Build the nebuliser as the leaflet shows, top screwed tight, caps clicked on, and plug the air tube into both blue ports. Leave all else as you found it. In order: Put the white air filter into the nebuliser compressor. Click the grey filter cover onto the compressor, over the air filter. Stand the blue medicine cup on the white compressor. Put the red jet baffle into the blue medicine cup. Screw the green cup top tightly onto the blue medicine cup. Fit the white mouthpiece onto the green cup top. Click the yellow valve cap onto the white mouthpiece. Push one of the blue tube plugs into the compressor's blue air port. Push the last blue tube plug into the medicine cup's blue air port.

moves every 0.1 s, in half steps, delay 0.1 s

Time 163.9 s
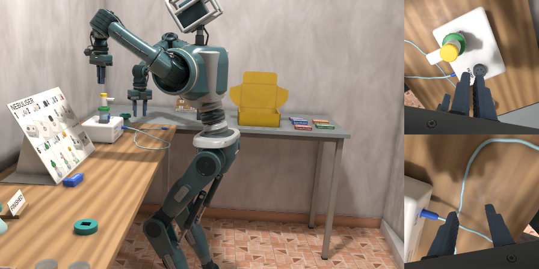C514 R429599742500600498593500537038e461510804 L391559706500600500423500564006e410490633

R538504544502600499500e542490532 L515524472
R537506542502600499500e544508538
R539508541500600500500e548528544
R539514541500600500500e552540546
R540520543500600497500e554544542
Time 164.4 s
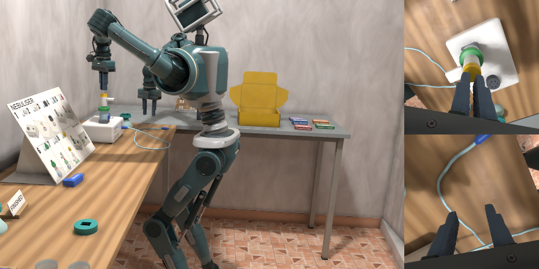C514 R440601753499600499586500449038e473513814 L394563701500600500423500564006e410491630

R540524543500600497500e558542540
R542530546502600499500e565550540 L500500500
R545536546502596499500e570550536
R543536543500582500500e575552530
R537532538500562500500e564544518
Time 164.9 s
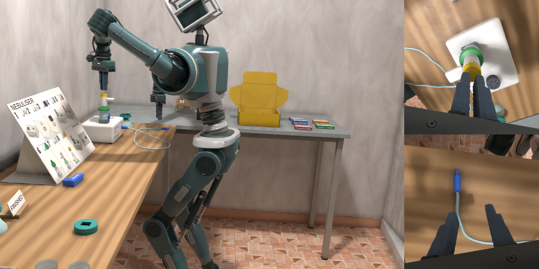C514 R451608765500600500514500401038e491527824 L394563701500600500423500564006e410491630

R521520522502536499500
hold
R500500500
R500500500
R501504502500498500500
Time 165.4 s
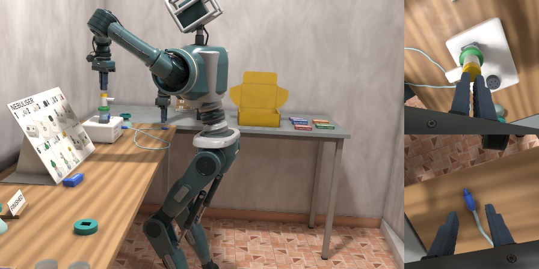C514 R454612769500600500491500400038e496529825 L394563701500600500423500564006e410491630

R500520503500486500500
R500538503500476500500e496524501
R501548502500482500500e494532499 Le499502498
R500546500e492528499
R500526500
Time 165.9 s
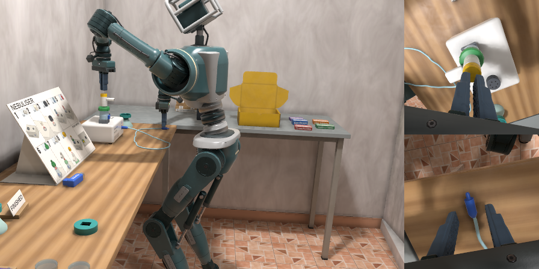C514 R455620769500600500503500400038e494535825 L394563701500600500423500564006e410491630

R500510500
hold
hold
R500500500500498500462
hold
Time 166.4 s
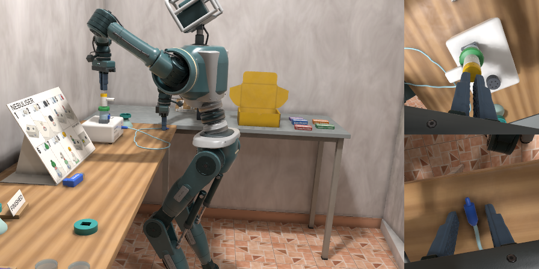C514 R455622769500600500503500400038e494535825 L394563701500600500423500564006e410491630

hold
hold
hold
hold
R499494498
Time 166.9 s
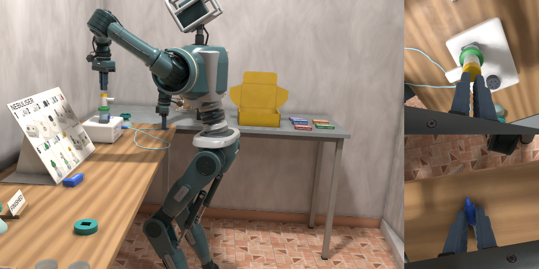C514 R455622769500600500504500400012e494535825 L394563701500600500423500564006e410491630

R497464500501494502500
R490432497506484501500
R471414491513460501500
R450414481520436503500e438450482
R439424477522424507500e427446473
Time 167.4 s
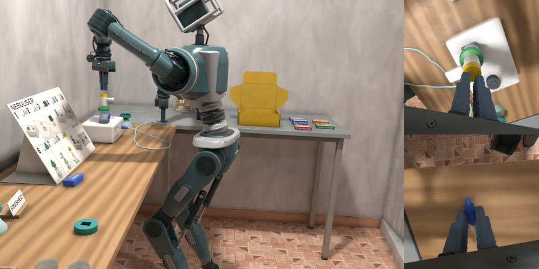C514 R450608768498600506525507403012e489528823 L394563701500600500423500564006e410491630

R438436475523422511500e436452472
R437446473518422514500e453460475
R438454471517422517500e465468478
R439460465514424520500e476474483
R443466457512422521500e484482487
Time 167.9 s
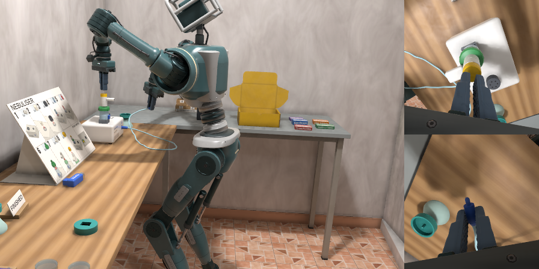C514 R434592761477596516579528446012e476517817 L394563701500600500423500564006e410491630

R447470452509422523500e493488493
R447476447505422524500e498494497
R451484441500422524500e503500500
R455490436497422524500
R463494431495422523500
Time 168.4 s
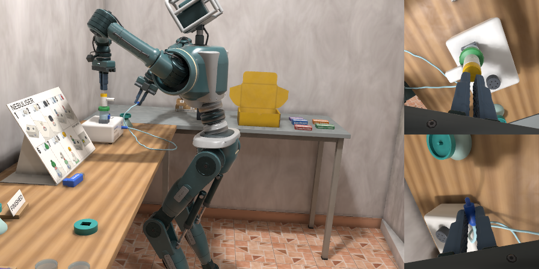C514 R420586746452587494587549510012e475516816 L394563701500600500423500564006e410491630

R470500426492422523500
R476504421488422521500e492514499
R483506421487426519500e481502491
R491506433486438515500
R498506445487452509500e473482480
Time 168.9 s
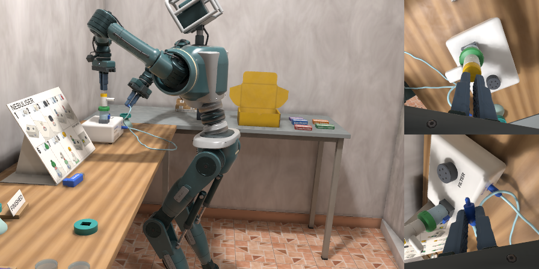C514 R414586726454575452552566555012e471518814 L394563701500600500423500564006e410491630

R501506453489458505500e468470471
R499506454490460507500e468490476
R499508450490460507500e473544492
R503510446489460505500e480592502
R505510445488458504500e479600498
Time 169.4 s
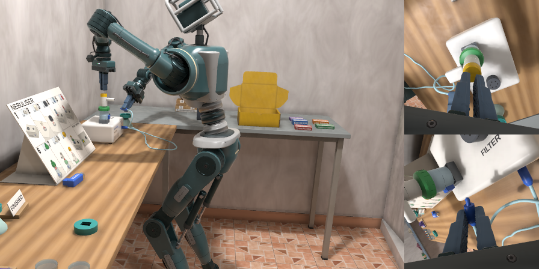C514 R413588713473567431525574562012e464524810 L394563701500600500423500564006e410491630

R506512442488458504500
R508512435486458505500
R510514441488466504500
R506506467494482502500
R502500489498494501500
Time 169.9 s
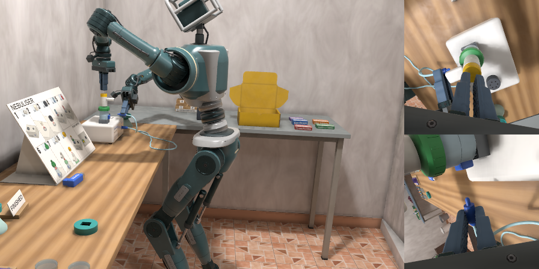C514 R415591698497558419502581558012e457543804 L394564701500600500423500564006e410491630

hold
hold
R482510506500500497500 L500512500
R467520509500498497500 L500524500
R463518507 L500532500
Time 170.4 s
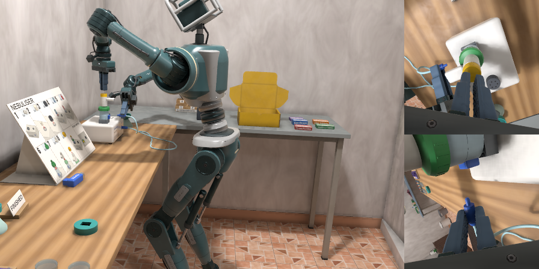C514 R413592698498558419502581558012e456546803 L394565701500600500423500564006e409491630

R468508503 L500530500
R474500501 L500530500
R477502502 L499540498
R480502502500502500500 L499542498
R480500499
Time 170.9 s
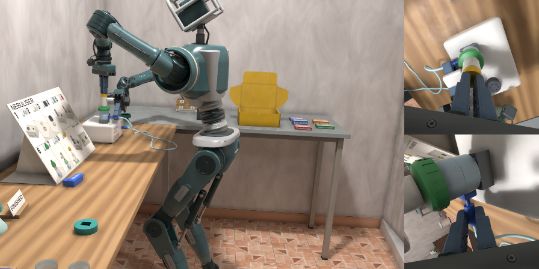C514 R406594699499558419502581558012e454548800 L394567701499600501423499564006e409492630

R477502499500504503500
R474502498
R476502500 L500544500
R476502500500504503500
hold
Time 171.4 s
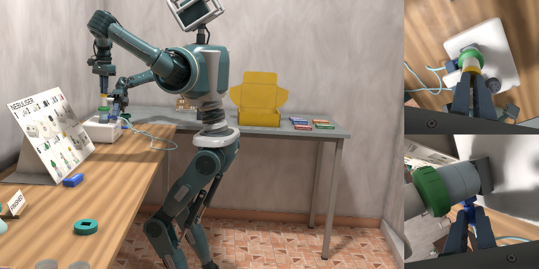C514 R405594699499558419502581558012e454548799 L394567701498600500423499564006e409493630

hold
R471498504500506503500 L502544499
R464498508499508506500 L504544499
R456496511
R455496512499510506500 L507544500
R454496511
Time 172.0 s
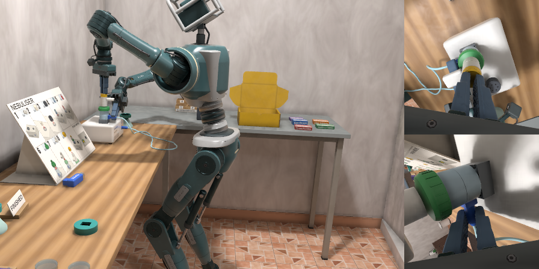C514 R404594699499558419501581558012e453549799 L394567701498600501423498564006e409492630

R458496510 L506540498
R477498506499506506500e498488504 L502524499
R496500501498502501500 L499506498e503502500
R500500500500502500500 L497504500
R500500500
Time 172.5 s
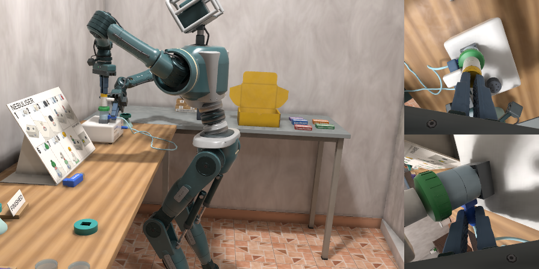C514 R404594699499558418502582558012e453547799 L394567701500600500423500564006e409492630

R500500500
hold
R500500500500500500524 L499498498500500500529
L499474498
R501500502 L501446494
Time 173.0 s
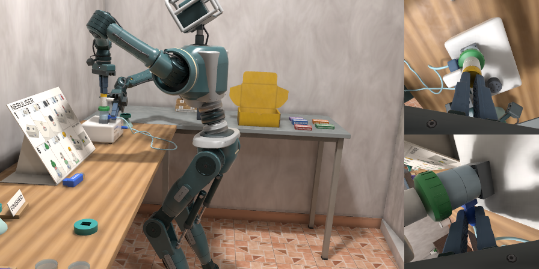C514 R404594699499558419502581558019e453547799 L394567701500600500423500564015e410492630

R502500503 L505430469
R505496507 L510432441
R516482523 L512454416e534492417
R531464544 L513480405e534504410
R547440560 L513494415e529514420
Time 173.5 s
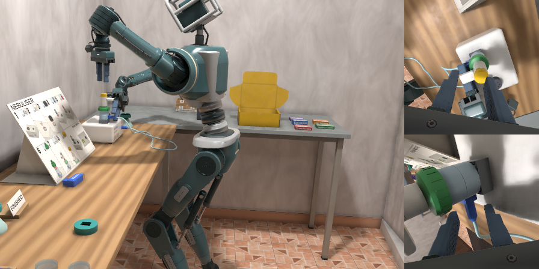C514 R407591702499558419502581558036e457544805 L395552687500600500423500564036e417489613

R558426562 L509498437e522514441
R555436554 L504502468
R544454545
R524476527
R509492509 L500502500
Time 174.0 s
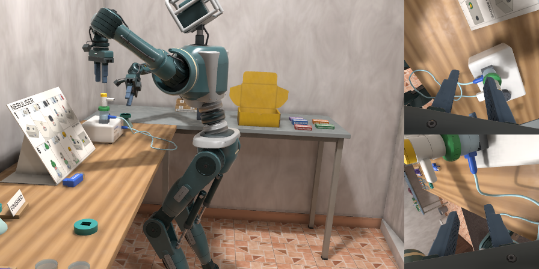C514 R419576717498558419502581558036e472537816 L397551676500600500423500564036e420491605

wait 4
L500500500
R500502500
hold
hold
hold
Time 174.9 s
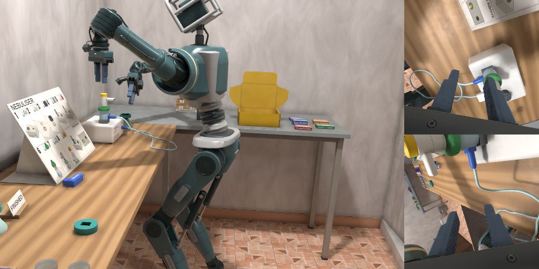C514 R420576717499558419502581558036e472537816 L397551676500600500423500564036e420491605

B496499500
B485495500
B470490500
R504498499 B457486499
B450485499
B451485500
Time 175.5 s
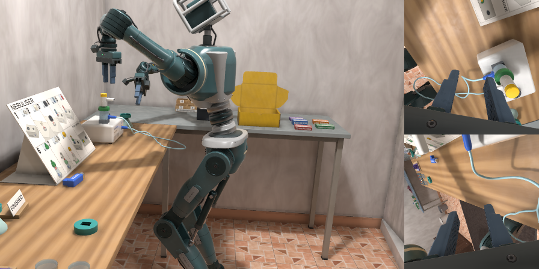C514 R434576717499558419502581558036e489537816 L412551676500600500423500564036e437491605

B460488500
B474492500
B490497500
hold
hold
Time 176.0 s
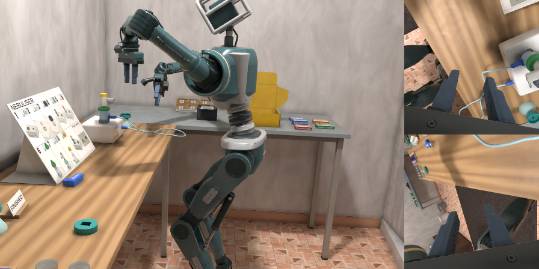C514 R450576716499558419502581558036e502537816 L428551676500600500423500564036e450491604

hold
hold
hold
hold
hold
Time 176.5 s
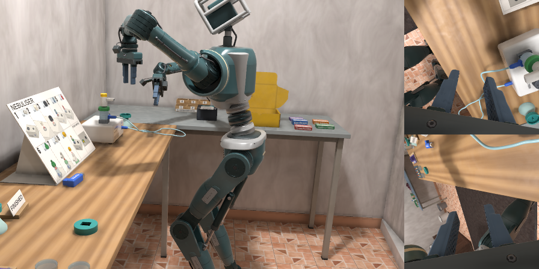C514 R449576716499558419502581558036e502537816 L427551676500600500423500564036e450491604

hold
hold
hold
hold
hold
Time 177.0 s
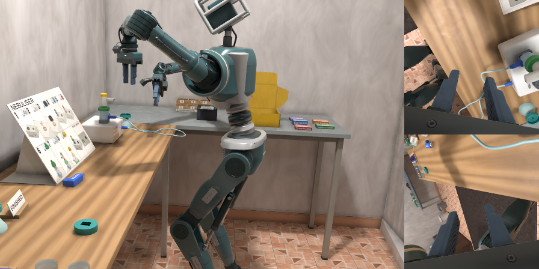C514 R449576716499558419502581558036e502537816 L427551676500600500423500564036e450491604

hold
hold
hold
hold
hold
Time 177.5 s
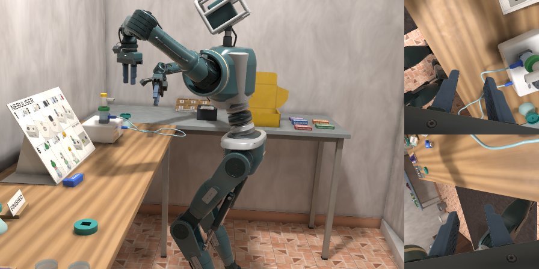C514 R449576716499558419502581558036e502537816 L427551676500600500423500564036e450491604

done
